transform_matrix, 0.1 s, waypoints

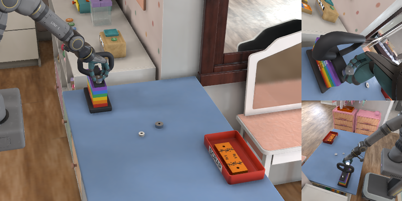R 475 207 146, -1 0 -100, 93 37 -1, 23, tips 12 21 104, 20 57 105, 5 57 105. Base. Camera 209 -1489 1081, 23 82 -52, 96 -26 2
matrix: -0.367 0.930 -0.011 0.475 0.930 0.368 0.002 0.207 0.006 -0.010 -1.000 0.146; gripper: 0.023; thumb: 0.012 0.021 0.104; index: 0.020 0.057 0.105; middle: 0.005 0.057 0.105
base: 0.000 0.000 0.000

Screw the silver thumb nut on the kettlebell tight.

matrix: 0.042 0.999 -0.005 0.476 0.999 -0.042 -0.004 0.208 -0.004 -0.005 -1.000 0.147; gripper: 0.008; thumb: 0.015 0.041 0.098; index: 0.019 0.049 0.103; middle: 0.005 0.047 0.102
base: -0.001 0.001 0.000
